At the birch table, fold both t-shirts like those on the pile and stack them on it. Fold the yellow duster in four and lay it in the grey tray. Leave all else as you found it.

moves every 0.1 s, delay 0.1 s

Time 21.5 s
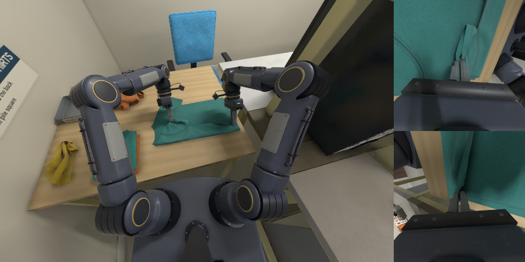C558 R550642349515582445479557579005e567555318 L467641352515582445522443421002e432564316 E495558

L501500491
L501500490
R500500499 L501500491
L501500494
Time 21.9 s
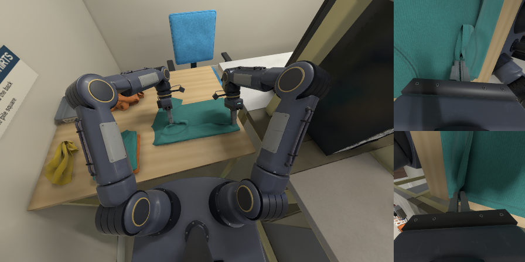C558 R550642349515582445479557579005e567555318 L467642348515582445522443421002e431562314 E495558

hold
R500500499 L500500498
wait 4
R500499499500500500511 L500499499500500500514
hold
hold
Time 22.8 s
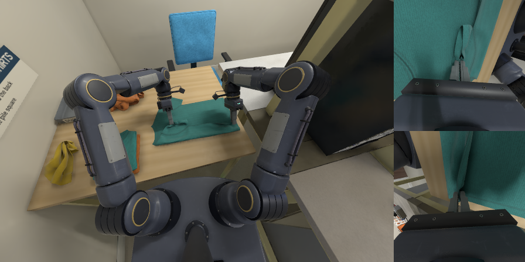C558 R550642349515582445479557579005e567555318 L468642348515582445522443421002e431562314 E495558

hold
hold
hold
hold
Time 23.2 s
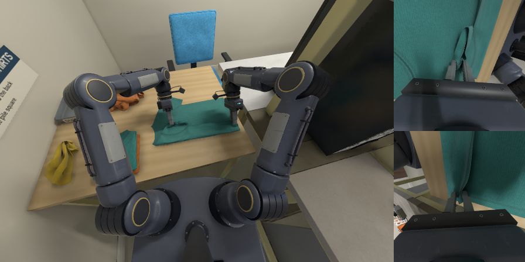C558 R550642349515582445479557579016e567555318 L468642348515582445522443421016e431562314 E495558

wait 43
R500499500500500500503 L500499500500500500503
R499499500 L499499500500500500503
R499498502500500500506 L499498502500500500506
R498498504 L498498504
R498497507500500500504 L498497507500500500507
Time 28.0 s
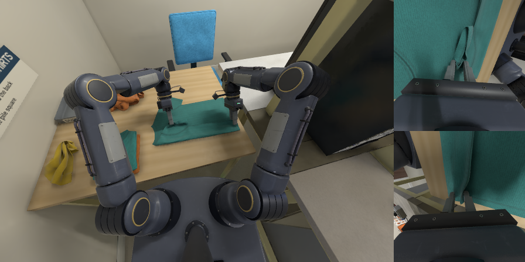C558 R549642349515582445479557579022e567556318 L467641348515582445522443421019e431562314 E495558

R497495509 L497495509
R496491512500500500504 L497491512500500500511
R495487515 L496487515
R495484517500500500504 L495484517500500500504
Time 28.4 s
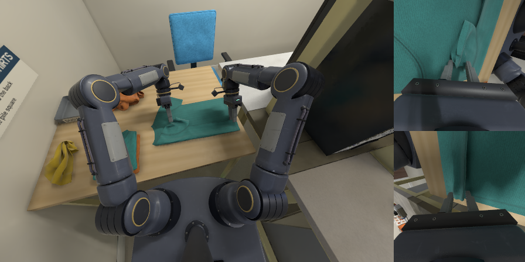C558 R548639354515582444479557579030e565558321 L466639353515582445522443421030e432565316 E495558

R495480518 L495480518
R496480515 L496480515
R498487508 L498488508
L499496501
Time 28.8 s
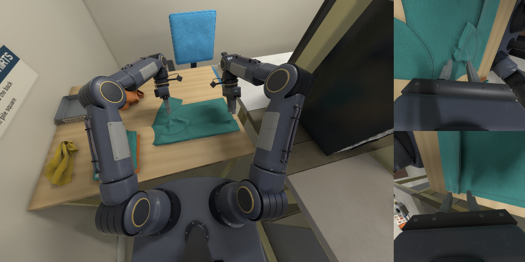C558 R546633361514582444479557579034e563560323 L464632360515582445522443421034e434567318 E495558

hold
hold
R498499508504500501500 L497499509504500501500
R495499518509500502500 L495499519509500502500
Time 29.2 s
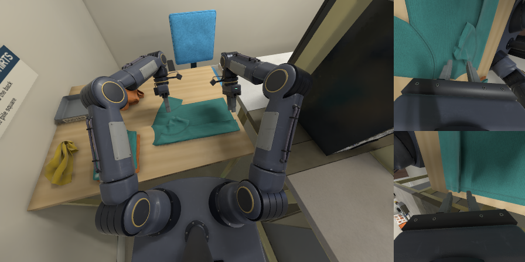C558 R546632361514582445479557579034e562560323 L464631360515582445522443421034e435567319 E495558

R493499529514500503500 L493498530513500503500
R492499534516500504500 L492498536516501504500
R492499536518500505500 L491499539518501505500
R491499536519500505503 L490499539519500505500
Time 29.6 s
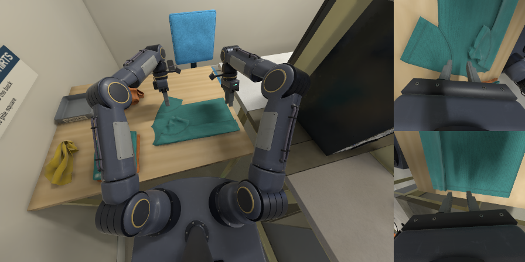C558 R543632374510592461476540589034e561560323 L461631374510592461523460411034e437569320 E495558

R492499535519500505500 L489500539519500505500
R492502534518500505500 L490502538519500505500
R493511532517500504500 L490513537517500505500
R493521528514500503500 L491523533514500504500
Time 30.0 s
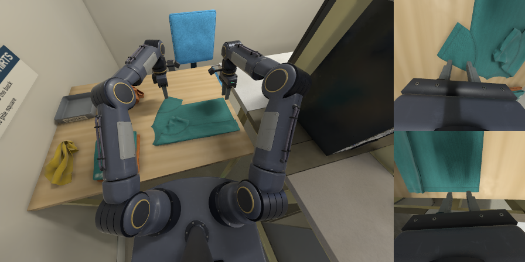C558 R540633389503599486474514596037e562560323 L457632390503599487526486404034e440569321 E495558

R494523521510500503500 L492526525510500503500
R496518514507500502500 L495520516507500501500
R498509505 L497510507504500501500
hold
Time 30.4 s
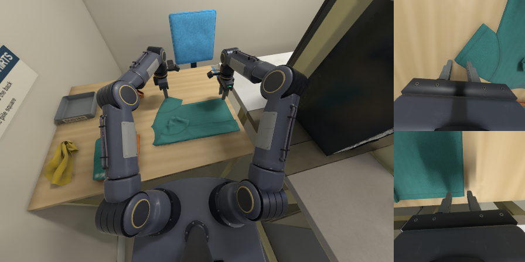C558 R538641397500600499474501597037e562562325 L454641399500600499526499403034e440573323 E495558

L500500499501500500500
hold
R500499499
L500500499
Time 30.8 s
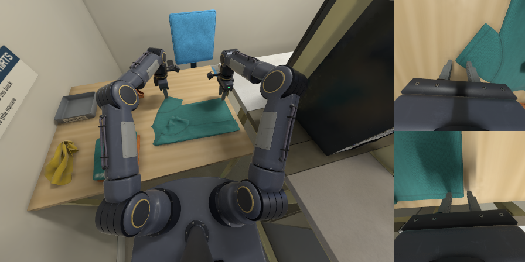C558 R538641397500600500474500597037e562562325 L454641400500600500526500403034e440573323 E495558

R500501499 L500501499
R500503499 L500503498
R501505499 L500505498
R501506499 L500507498
R501507498 L500508498
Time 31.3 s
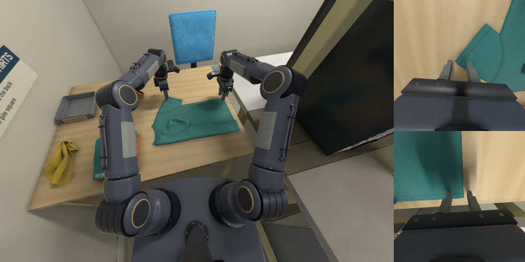C558 R538643397500600500474500597037e562563325 L454642400500600500526500403034e440573323 E495558

R500507498 L500507498
R500505499 L500505498
R500503499 L500504498
L500502498500500500503
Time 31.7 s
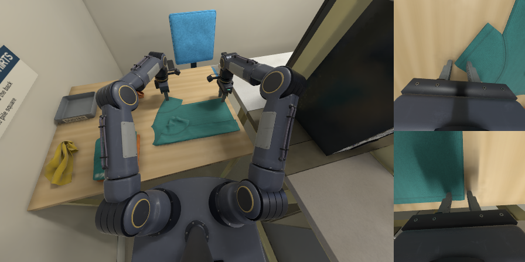C558 R538646397500600499474501597037e562564326 L454646399500600500526500403034e439574323 E495558

R500501499 L500502499500500500503
L500502499500500500503
L500502498500500500503
L500502498
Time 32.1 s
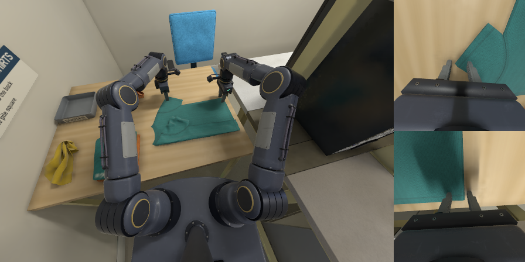C558 R538646397500600499474501597037e562564326 L454646400500600500526500403037e439574323 E495558

hold
hold
R500501498501500500494 L500502497500500500494
R501501497501500500489 L500502496500500500489
R501501496 L501502495
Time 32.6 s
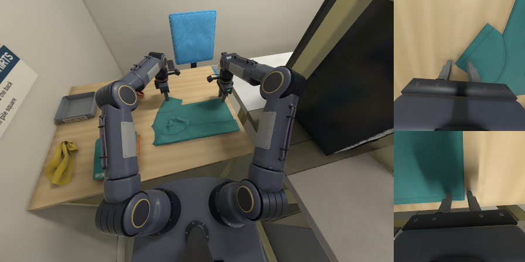C558 R538646397500600500474500597037e563563325 L454646399500600500526500403035e439573323 E495558

R501501496500500500484 L501502496500500500486
R501501496 L501502497
R501501496500500500490 L500502497500500500494
R501501496 L501502495
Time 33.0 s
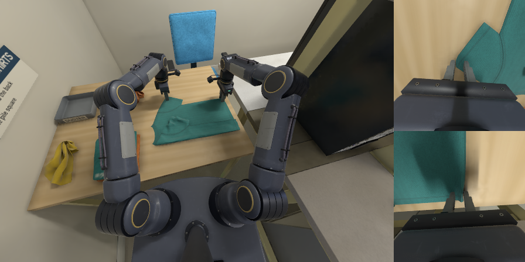C558 R539646395500600500474500597014e563562325 L455646398500600500526500403015e439572322 E495558

R501501495500500500493 L501502495500500500493
R501501494500500500493 L501502493500500500493
R501501493 L501502494500500500495
L501502495
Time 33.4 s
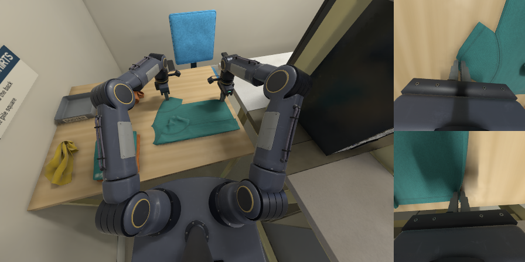C558 R539646394500600500474500597005e564562324 L455646396500600500526500403003e438571321 E495558

hold
L500502498
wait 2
R500499498 L500497498
R500497498 L500492497
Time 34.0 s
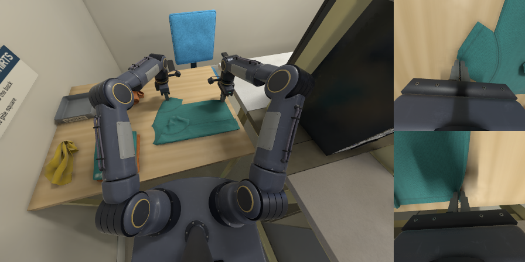C558 R539646393500600500474500597005e564561323 L455645396500600500526500403002e438570321 E495558

R500495498 L500487497
R500494498 L501484497
R500493498 L501482496
R500492498 L501481495
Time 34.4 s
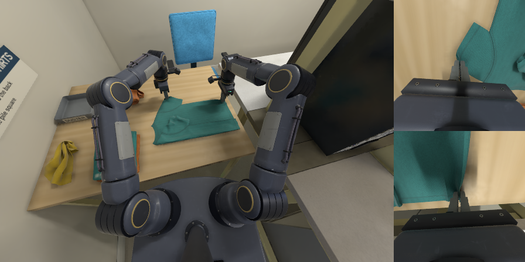C558 R539644393500600500474500597005e564560322 L455641395500600500526500403002e438568320 E495558

R501492497 L501481493
R501492496 L502481491
R501492495502500501500 L502480489502500501500
R501492495504500501500 L503481488504500501500
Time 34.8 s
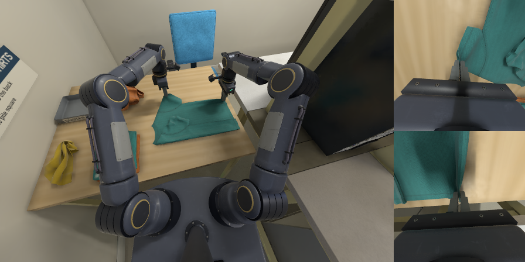C558 R540641392500600500474500597005e565559321 L456633392500600500526500403002e438564317 E495558

R502491494505500501500 L503480486505500501500
R501492493505500501495 L504480483505500501500
R501492492505500502500 L504481481505500502500
R502492492505500502500 L504482479506500502500
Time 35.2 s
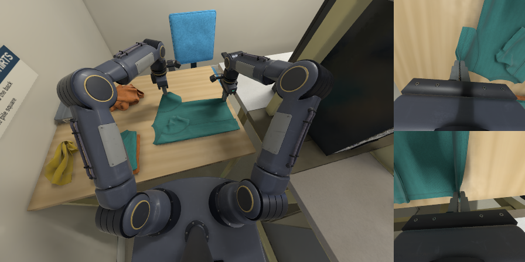C558 R540638389498600507474493596005e567554316 L458625386498600507526507404002e436555309 E495558

R502492491506500502500 L505483478506500501500
R502494490506500501500 L505485476506500501500
R502494489506500501500 L506487474505500502500
R503495489506500502500 L507488472506500502500
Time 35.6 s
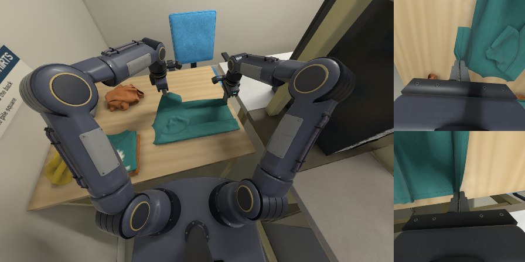C558 R541635386496599516474483595004e571548308 L460618376495599517525517405002e434543295 E495558

R503496489506500502500 L507491471506500502500
R503497489506500502500 L507493470506500501500
R503497489507500501500 L507496470506500501500
R503498488507500501500 L507499471506500501500
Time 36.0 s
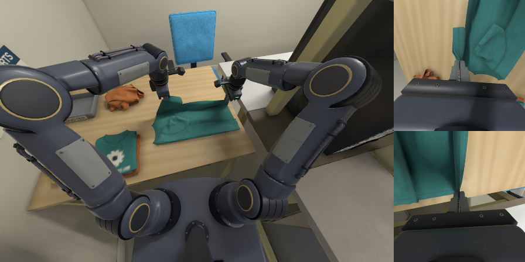C558 R542634382493597525475474593003e574544301 L463615364493597525525526407002e432537283 E495558

R502500488506500502500 L507502471506500502500
R502501489506500502500 L506504472506500502500
R502502490506500502500 L506506472506500502500
R502502490506500501500 L506508474506500501500
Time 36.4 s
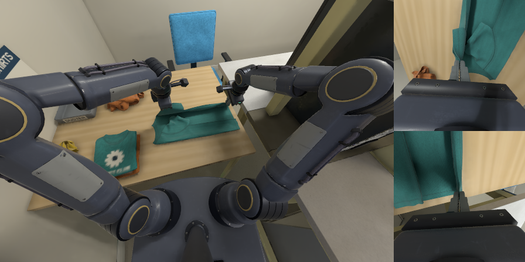C558 R543634378491594532476466591003e575541296 L466617354491594533524534409002e431534275 E495558

R502503490506500501500 L505510477506500501500
R502503491506500501500 L504510480505500501500
L503507487503500501500
R500500498501500501500
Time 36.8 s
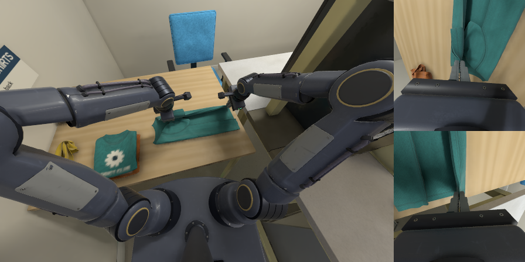C558 R544636374490591540476459588003e576539291 L468621346489591540524541412002e430532268 E495558

hold
hold
hold
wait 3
R501502497503500500500 L501505493503500501500
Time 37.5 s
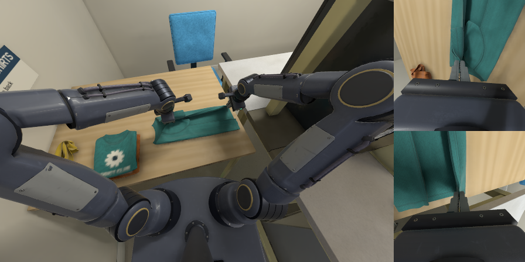C558 R544636374489591540477459588003e576539291 L468621345489591540523541412002e430532268 E495558

R501504495505500501500 L503511487505500501500
R501504494506500501500 L503514485506500501500
R501504495505500501500 L503515487505500501500
R501505496505500501500 L502515490504500501500
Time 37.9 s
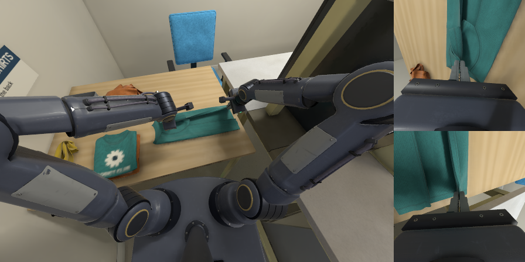C558 R544638373488588545477453585003e576538289 L469626341488588546523547415002e431531267 E495558

R501505497505500501500 L502515492504500501500
R501504497504500501500 L501514493504500501500
R500504498504500501500 L501514494504500501500
R500504499504500501500 L500513497504500501500
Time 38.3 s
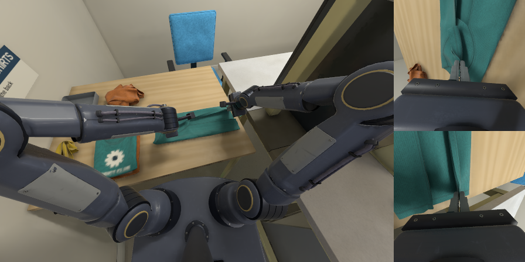C558 R545640372487585551478447582003e575538288 L470633338486585551522553418002e434531269 E495558

R499504498504500501500 L500512498504500501500
R499503499503500501500 L500511499504500501500
R499503499503500501500 L499510499503500501500
L499506499
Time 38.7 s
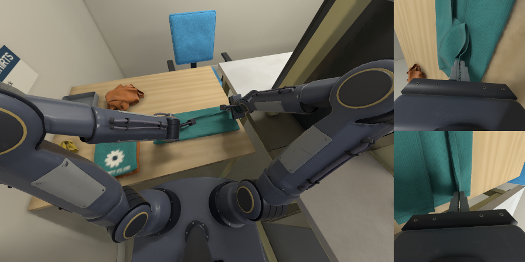C558 R545642372485583554478444580003e574537289 L470637337485582555521557420002e437531271 E495558

hold
hold
hold
R500499499500500500513 L500499499500500500514
hold
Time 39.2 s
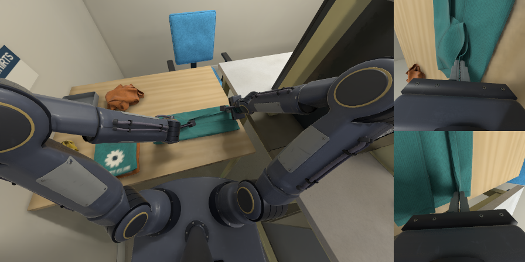C558 R545642372485582555479443579003e573537289 L470638337485582555521557421002e438532273 E495558

hold
hold
hold
hold
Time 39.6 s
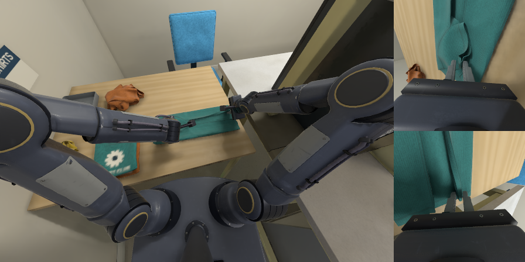C558 R545642372485582555479443579016e573537289 L470638337485582555521557421016e438532273 E495558

R500499499
R500498498 L500499498
R501498496500500500506 L501498496500500500506
R501498494 L501497494
R502496491500500500504 L502496491501500500510
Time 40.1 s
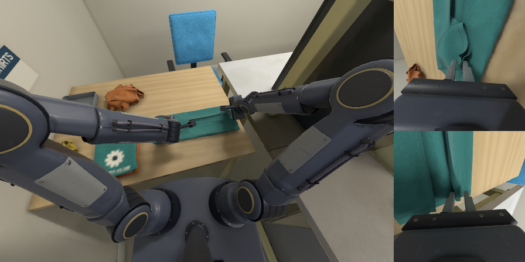C558 R545642371485582555479443579022e574537288 L470638336485582555521557421016e438532272 E495558

R503494488 L502495488
R504491485500500500504 L503491485500500500504
R504487482 L504487482
R504482481500500500504 L505482481500500500504
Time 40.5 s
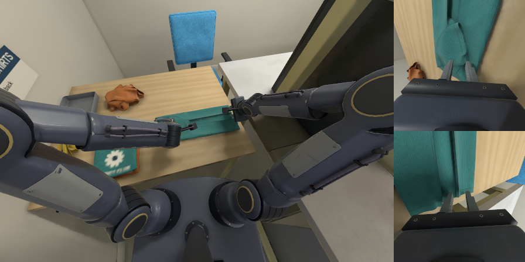C558 R546639366485582555479443579030e575536283 L471635332485582556521557421030e436531269 E495558

R505476480 L505477480
R504479484 L504479484
R501489491 L502489492
L500497499
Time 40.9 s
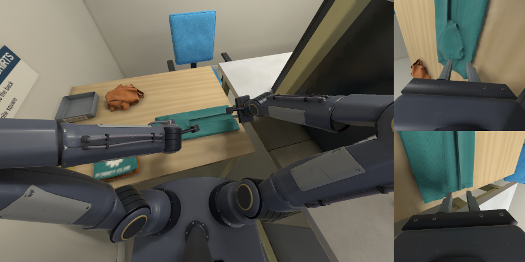C558 R548631359485582555479443579034e578533270 L473627325485582556521558421034e431530260 E495558

hold
R500499500
hold
hold
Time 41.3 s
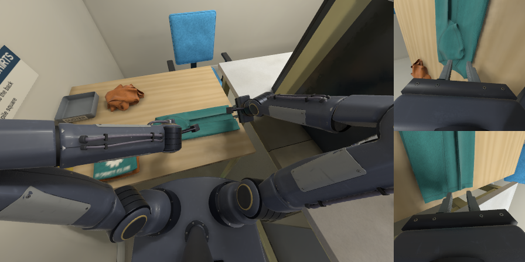C558 R548631359485582555479443579034e578533270 L473627325485582556521558421034e430530259 E495558

R500499498499504502500 L504498502499503501500
R501498496498507504500 L509496506497506502500
R502498494497511506500 L514494511495509504500
R503498493496514507500 L518493514494511505500
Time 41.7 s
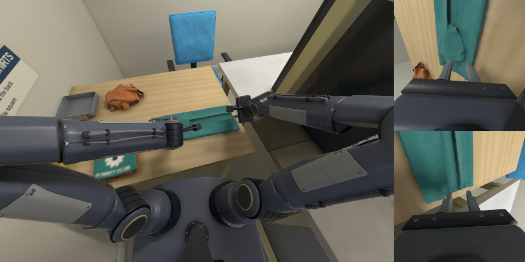C558 R548630358486583554486444582034e578533269 L476626327486583554515555418034e431530260 E495558

R502499493495515507500 L520494515494513505500
R502499493495515507500 L520495514494513505503
R502499493495515508500 L521496515494513505500
R502498493494516508503 L522496516494513505500
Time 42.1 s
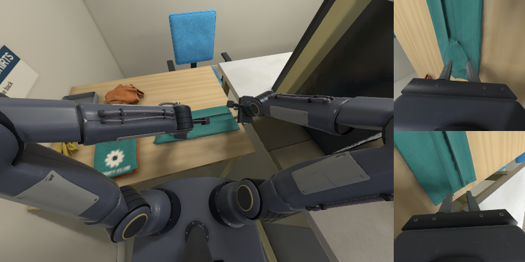C558 R550630356488585551510449586034e578533267 L484624333489587548496548412034e435531267 E495558

R502498494494516508500 L522497517494513505500
R502499494495515508500 L523497517495513505500
R502500493495515508500 L523498516495513505500
R502499493495515508500 L523498516494513505500
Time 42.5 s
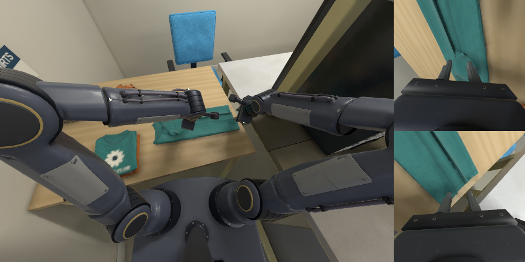C558 R551630353489587547535459584037e578533266 L493623341491590543476540411037e441532276 E495558

R501498494495515507500 L523499517494513505500
R501499494495515507500 L524499517494513505500
R501500494495516508500 L525499518494513505500
R502500494495515508500 L525499518495513505500
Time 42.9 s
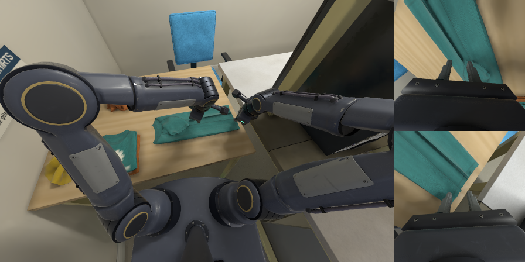C558 R551630351489590543557470577037e578533265 L503623348491593536457529414037e447536286 E495558

R502500495495514507500 L526500519496515505500
R502500495495513506500 L528501519496516505500
R501501495495513506500 L529502521496516506500
R501501494495513506500 L530503522496517506500
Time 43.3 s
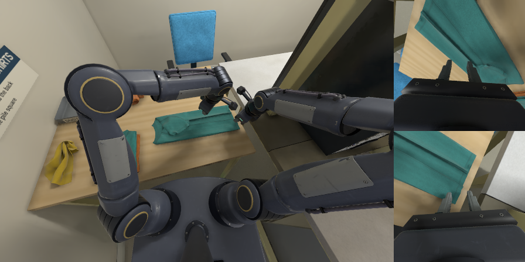C558 R552630349489592539574481565037e578533264 L514623356491595531438519424037e456543296 E495558

R501502494495513506500 L531505523497517505500
R501503495495512506500 L532506523497517505500
R501504495495513506500 L532508522497517505500
R501505495496513505500 L531509521496516505500
